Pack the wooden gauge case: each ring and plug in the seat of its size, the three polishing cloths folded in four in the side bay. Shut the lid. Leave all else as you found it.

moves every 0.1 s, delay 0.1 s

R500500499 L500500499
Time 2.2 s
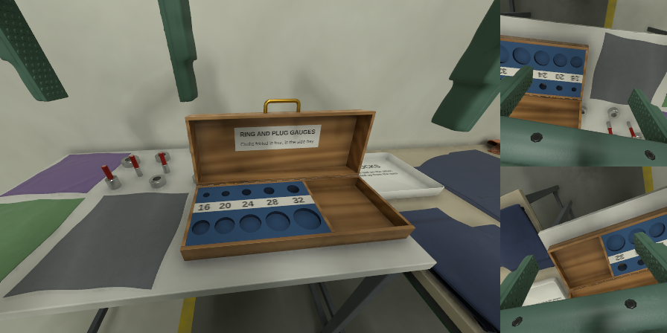C534 R549510278500600501400500502110e607490252 L470507287501600500400501502110e409484264 E501534

E510501
E535503
E568506
E600509
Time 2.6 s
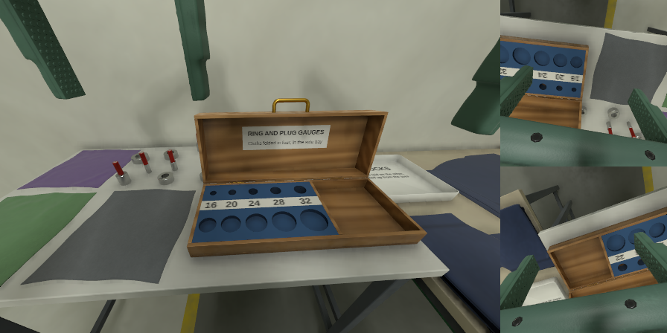C534 R554510271500600501401500513110e609490239 L477507290501600500401501513110e413484274 E508534

E619510
E620510
E603509
E569506
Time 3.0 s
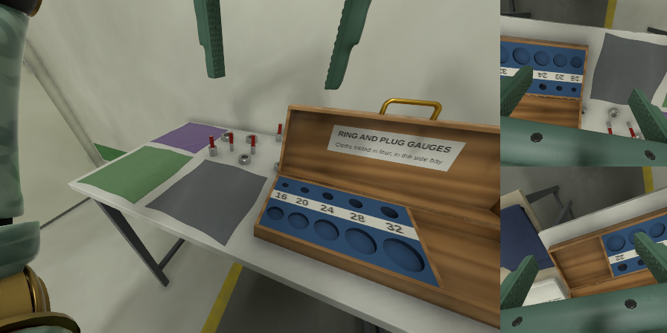C536 R569509240500600501419500558110e602489186 L509506293501600499419501558110e446483309 E536536

hold
hold
hold
hold
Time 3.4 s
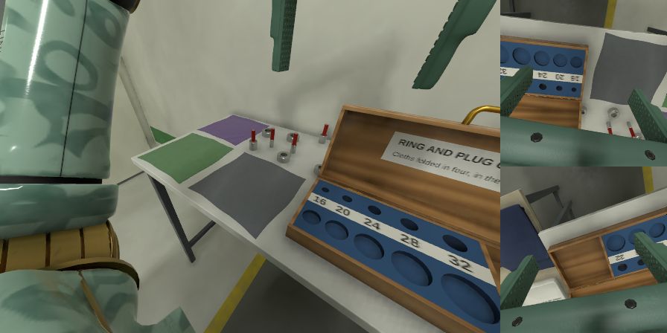C537 R570509231500600501427500568110e595489173 L517506291501600499427501568110e457483315 E543537

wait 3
E488512
E462539
E429571
E405596
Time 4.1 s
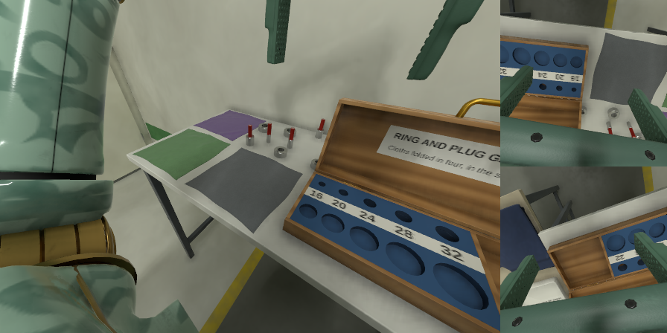C542 R569507237500600501422500562110e599487182 L512504293501600499422501562110e450481312 E538542

E397603
E411589
E442557
hold
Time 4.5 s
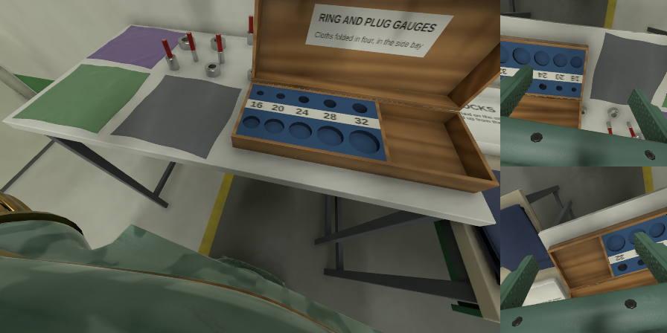C565 R560499270500600501404500526110e609479231 L485496299501600500404501526110e421473292 E515565

hold
hold
hold
hold
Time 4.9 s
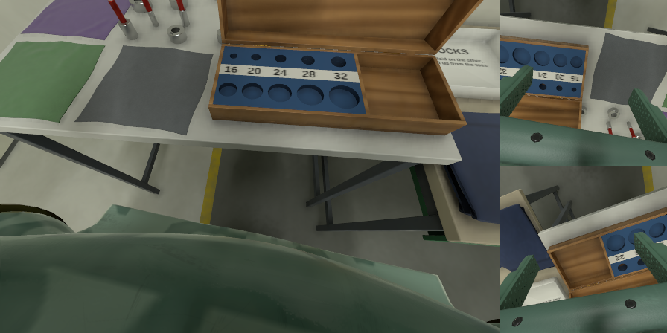C569 R557498276500600501402500520110e609478240 L481495300501600500402501520110e417472288 E511569

hold
R500499500
R500497499 L500500500
R499495498e498493495 Le499499501
R499493498e498489492 Le498497502
R500490498e497486491 Le497495502
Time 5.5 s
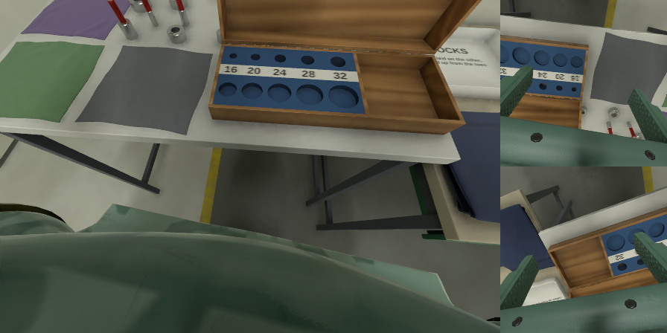C569 R557498276500600501402500520110e609477239 L481497301501600500402501520110e417473289 E511569

R500488499501500500500e497485491 Le497495502
R499485499e496482491 L500501500e496494503
R499484499e496480491 Le496493503
R499481496501500500500e497478490 Le496492503
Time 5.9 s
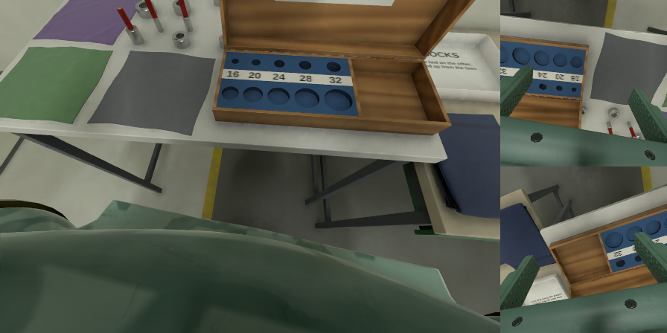C569 R558498279500600501402500520110e608476238 L482503304501600500402501520110e416477294 E511569

R498476491502500500500e497477488 Le496491502
R498473488503500499500e497476486 L500500499e495490502
R497472487503500499500e497476486 Le495490501
R497471488503500499500e497475486 Le496490501
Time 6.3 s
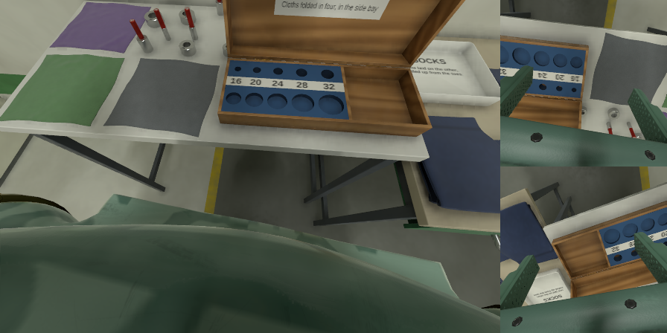C569 R558496279501600505402500520110e607475237 L483512308501600500402501520110e415482299 E511569

R498471488503500500500e497475486 Le496490501
R498472488503500500500e497476486 Le496490501
R498473488e497476487 Le496490500
R497474489502500499500e497477489 L499499499e496490500
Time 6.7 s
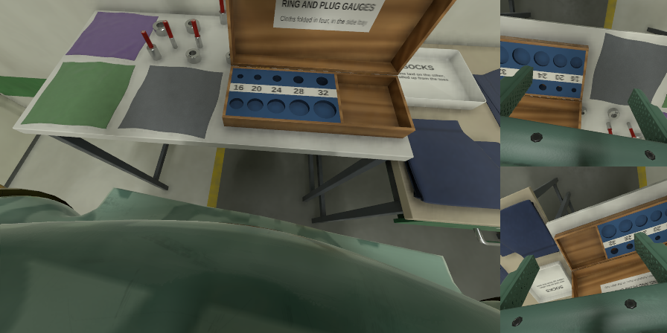C569 R558493279501600509402499520110e607474235 L484522313501600500402501520110e415487304 E511569

R497475490503500499500e498478490 Le496490500
R498478491e499479490 Le497490500
R499480492502500500500e499482491 Le498491500
R499484493e499485493 L500499499e498493500
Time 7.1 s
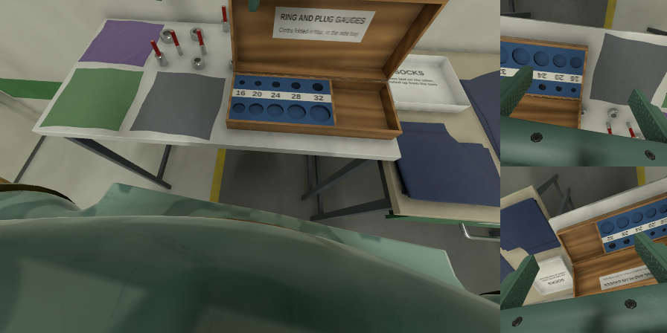C569 R558492279502599512402499520110e607473235 L484530317501600500402501520110e414491308 E511569

R499486495501500500500e499488494 L500499499e499495500
R499489496e499490495 Le499495500
R499492497e499493497
R500496498
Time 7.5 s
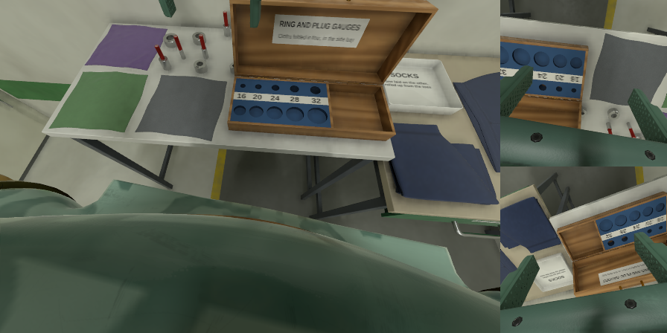C569 R558492279502599513402499520110e607473235 L485534318501600500402501520110e414493309 E511569

R500498499
hold
hold
hold
E507490
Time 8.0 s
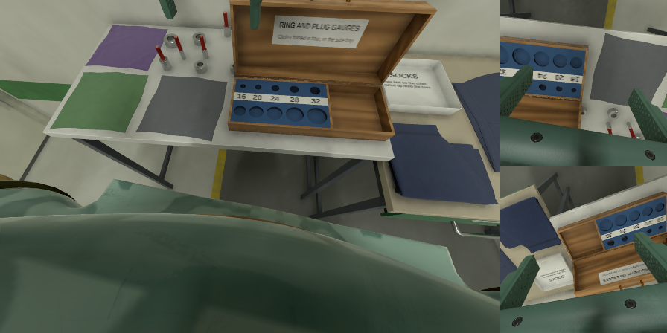C569 R558492279502599513402499520110e607473235 L485534318501600500402501520110e414493309 E511569

E522468
E538444
E545432
E537444
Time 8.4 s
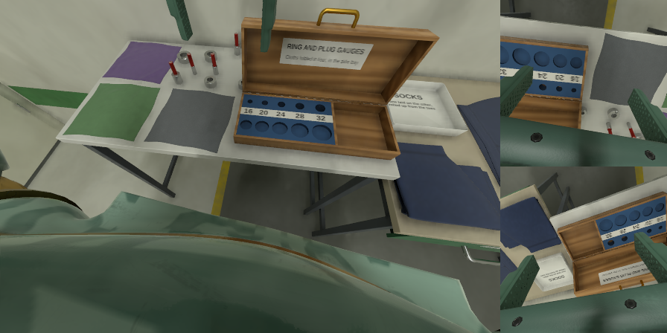C561 R562494270503599513404499529110e606475222 L493536317501600500404501529110e422495314 E517561

hold
hold
hold
hold
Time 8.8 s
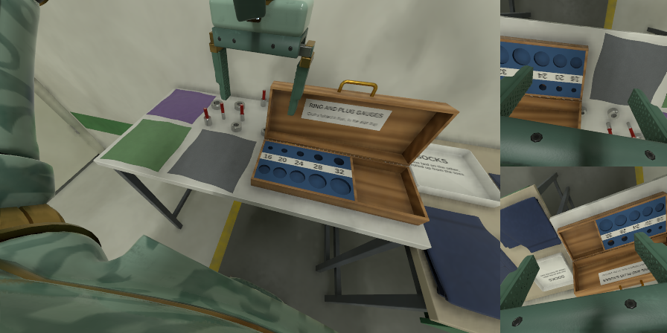C552 R565497261504599512408499539110e605478208 L501539314501600500408501538110e430498319 E523552

hold
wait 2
B501501499
B504502498
B508504496
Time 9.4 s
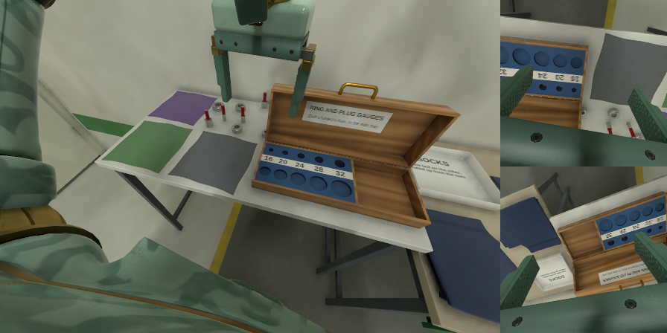C552 R565497261504599513408499539110e605478208 L501539314501600500408501539110e430498320 E523552

B513506493
B517507490
B520509489
B522510488
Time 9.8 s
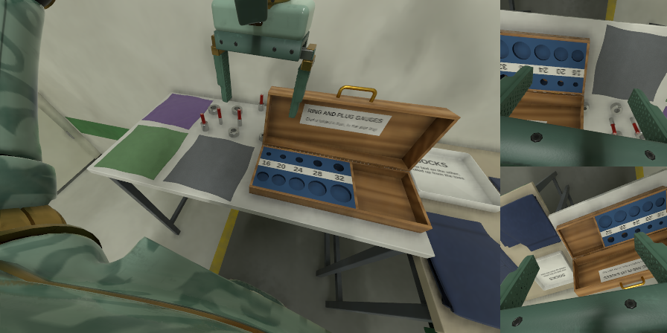C552 R565497261504599512408499539110e605478208 L501539314501600500408501539110e430498319 E523552

B525512486
B527512485
B528513484
B529513484
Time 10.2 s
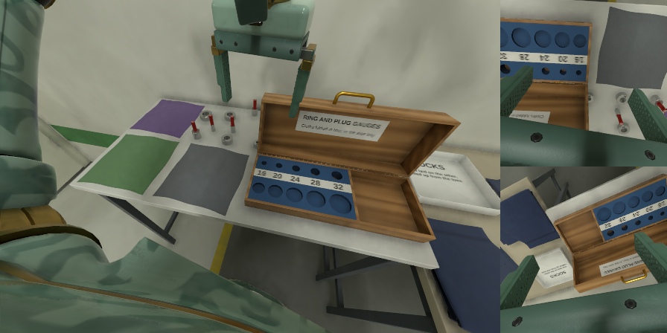C552 R565497261504599512408499539110e605478208 L501539314501600500408501539110e430498319 E523552

B528513484
B527512485
B525511486
B523510487
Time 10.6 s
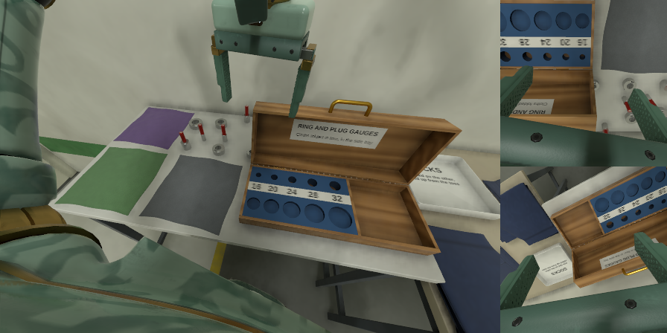C552 R565497261504599512408499539110e605478208 L501539314501600500408501539110e430498319 E523552

B520509489
B517508491
B513506493
B509504495
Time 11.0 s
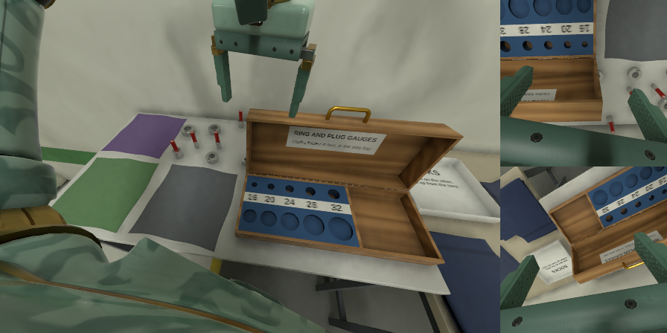C552 R565497261504599512408499539110e605478208 L501539314501600500408501539110e430498319 E523552

B505502497
hold
hold
L498500500500500500496
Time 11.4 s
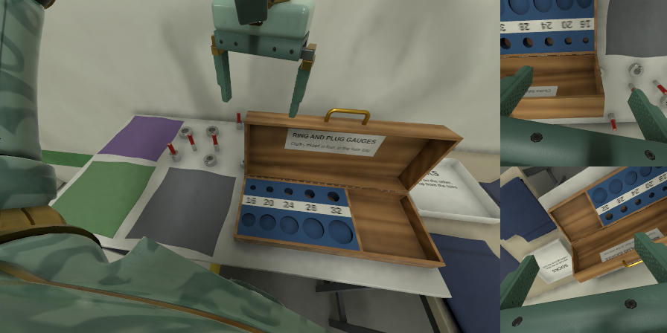C552 R565497261504599512408499539110e605478208 L501539314501600500408501539110e430498319 E523552

L492502502501498500500
L484505506503496499491
L473508509504494499500
L465510512505493499491
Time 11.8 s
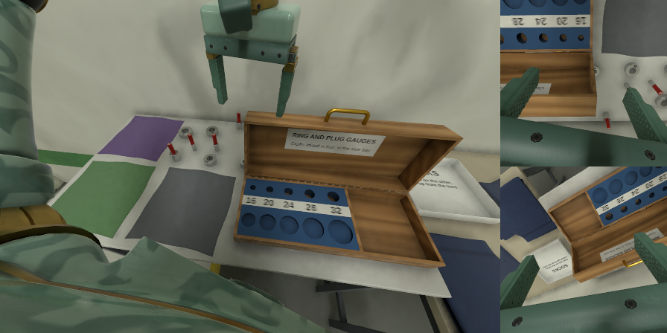C552 R565497261504599512408499539110e605478208 L495542317501600503406500534097e423500319 E523552

L459511514506492499500
L458511515507492499491
L458512515507491499500
L458513515506491500491
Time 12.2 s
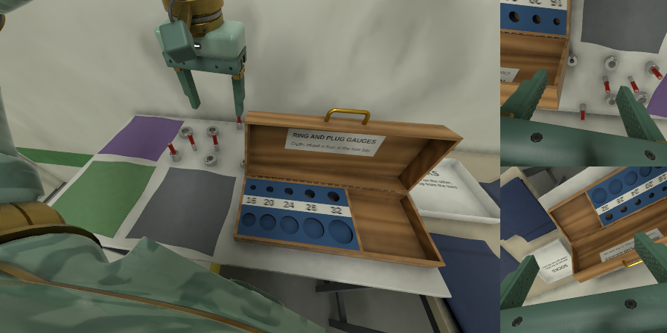C552 R565497261504599512408499539110e605478208 L478547323503599513402500522079e405506314 E523552

L458514516506491500500
L459515516506492500493
L460517516505493499500
L462521517505494500496
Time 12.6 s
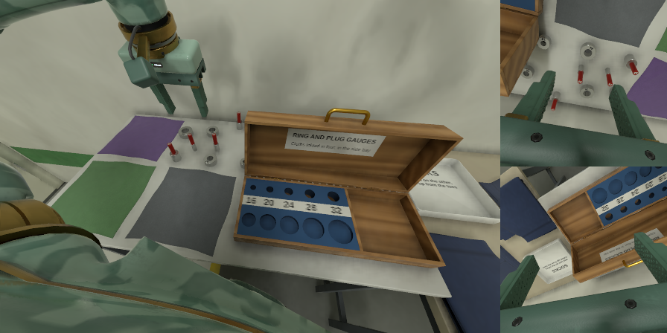C552 R565497261504599512408499539110e605478208 L460554330502598521401500510063e389515306 E523552

L465524518504495500500
L468527519503496500497
L471530519
L473533519501499501500
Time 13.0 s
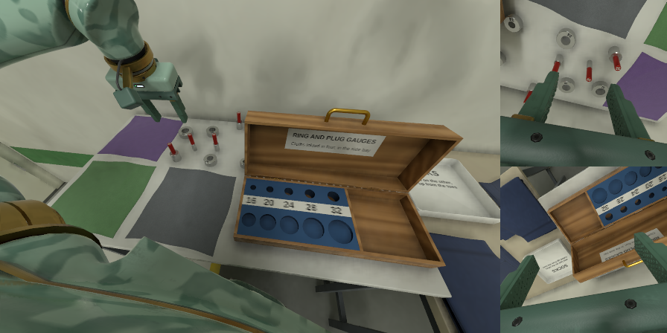C552 R565497261504599512408499539110e605478208 L446565338502597525400501504056e379527298 E523552

L475533519
L476534519501499500496
L477534519
L478533518
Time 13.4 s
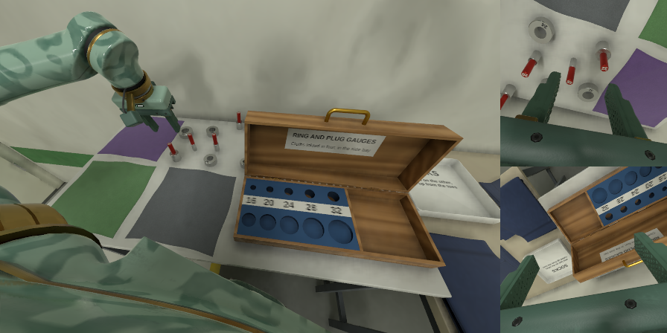C552 R565497261504599512408499539110e605478208 L436580346501597526400500503052e375534293 E523552

L481528516
L484523513
L488517509
L492512506500501500497
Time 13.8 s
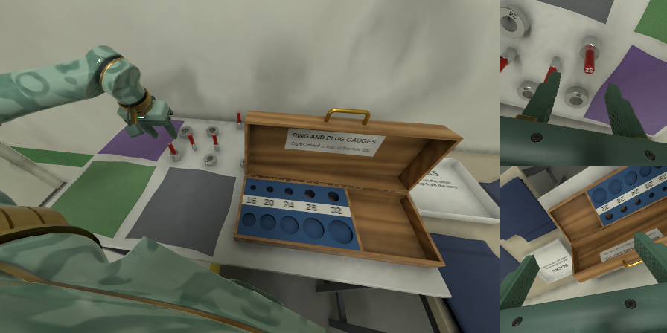C552 R565497261504599512408499539110e605478208 L429590352501597526400500503052e374536291 E523552

L495507504500500501497
hold
L500499500500500500500
hold
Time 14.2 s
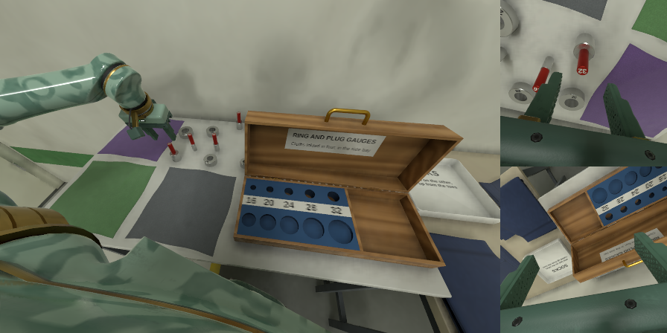C552 R565497261504599512408499539110e605478208 L428592353501597526400500503049e374537291 E523552

hold
hold
L501506500500500500497
L501512500500500500489
L501519501
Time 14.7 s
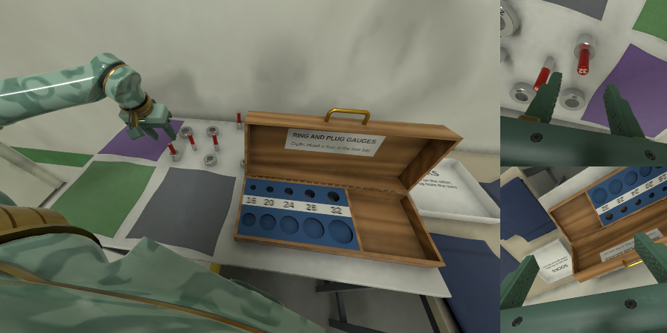C552 R565497261504599512408499539110e605478208 L428594353501597526400500503038e374537291 E523552

L501524501500500500495
L501524501
L501520501501500499497
L501514501
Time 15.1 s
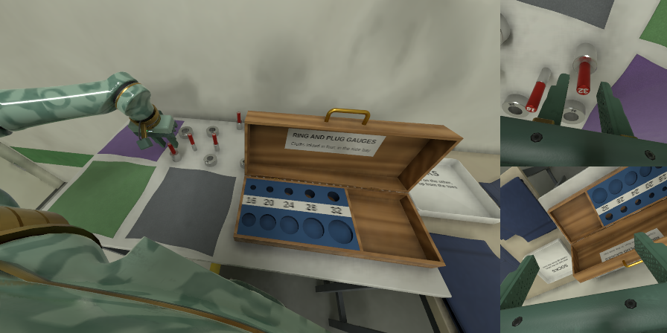C552 R565497261504599512408499539110e605478208 L429603354501597525400500503030e375537293 E523552

L500510500500500500500
hold
hold
hold
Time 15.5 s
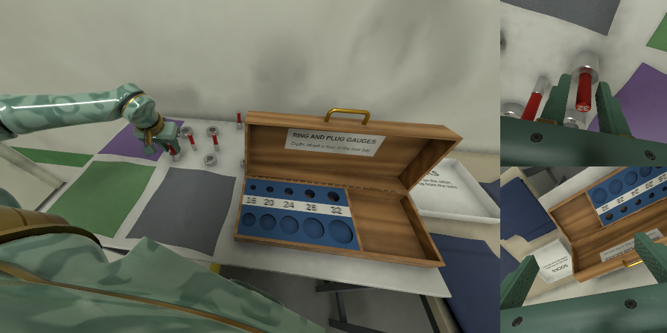C552 R565497261504599512408499539110e605478208 L429607354501597526400500503030e375538293 E523552

hold
L500500500
L500500500500500500470
hold
hold
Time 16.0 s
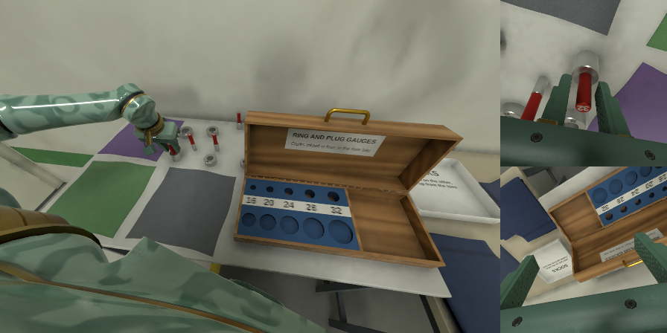C552 R565497261504599512408499539110e605478208 L429607354501597526400500503015e375538293 E523552

hold
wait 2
L500491499
L500481499
L500470498
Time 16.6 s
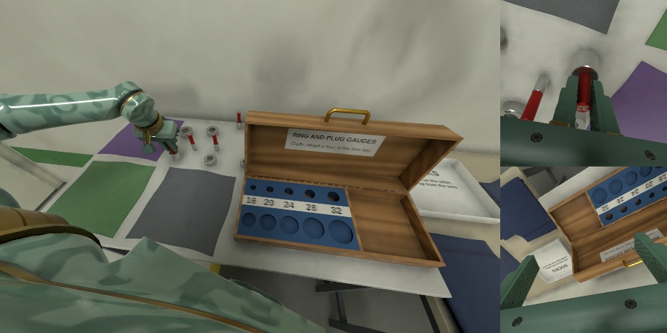C552 R565497261504599512408499539110e605478208 L429603354501597526400500503015e375537293 E523552

L501461497
L504458494
L510460490500501500500
L520471482
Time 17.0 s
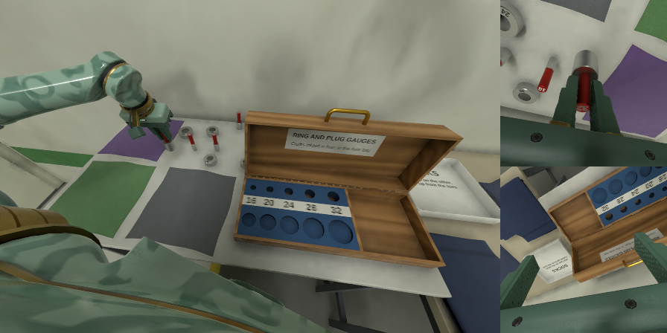C552 R565497261504599512408499539110e605478208 L430587351501597526400500504015e374536291 E523552

L529483475500502500500
Re500500499 L534493471500502500500e508490512
L536497469500503500500e510488515
L535498470e513487517
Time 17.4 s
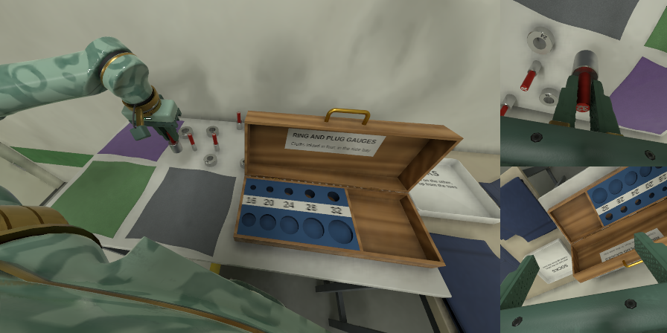C552 R565497261504599512408499539110e605478208 L444583340502596526400500507015e377532296 E523552

L535499469500502500500
L535499470500502499500
L536499471499503499500
L537499473
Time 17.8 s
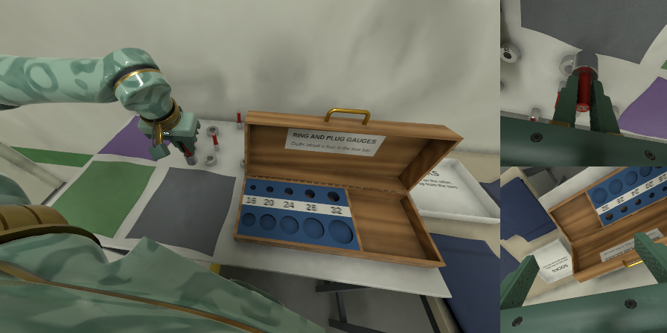C552 R565497261504599512408499539110e605478208 L459583328502596526400500510015e386527306 E523552

L539500475500502500500
L541500477
L542500479
L543500482499501499500
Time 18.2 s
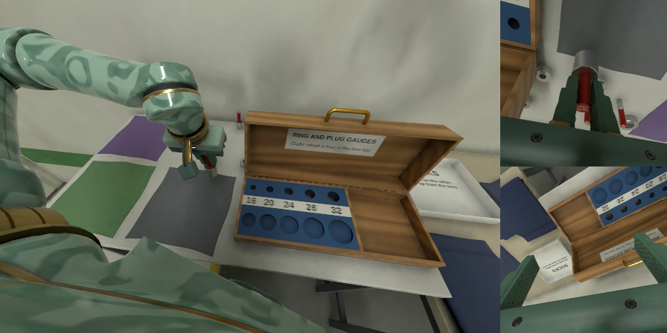C552 R565497261504599512408499539110e605478208 L475583318502596526401499511015e404521319 E523552

L544499486
L544500488500501499500
L545500490
L545500491
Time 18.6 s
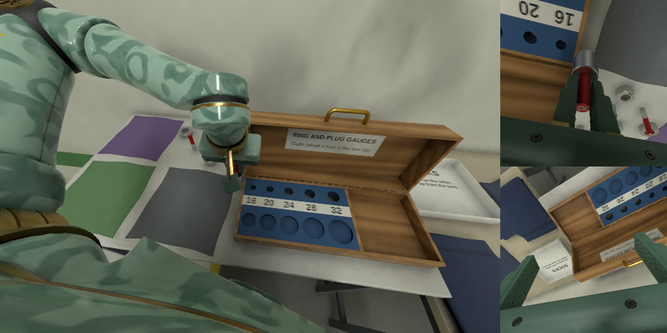C552 R565497261504599512408499539110e604478208 L494583313503596526401500512015e427519327 E523552

L545500491
L546500490
L545499491
L546499491
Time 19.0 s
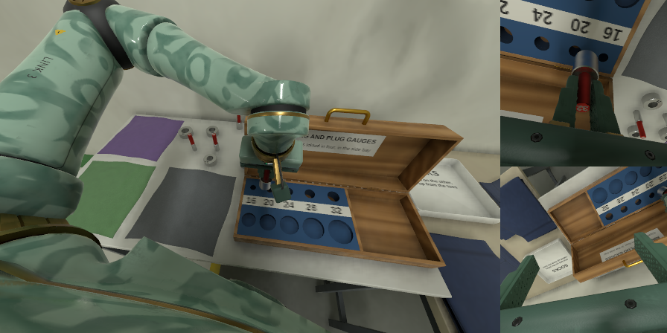C552 R565497261504599512408499539110e604478208 L513583309503597526401500512015e449518328 E523552

L546500491
L546500490
L545500491
L545500492
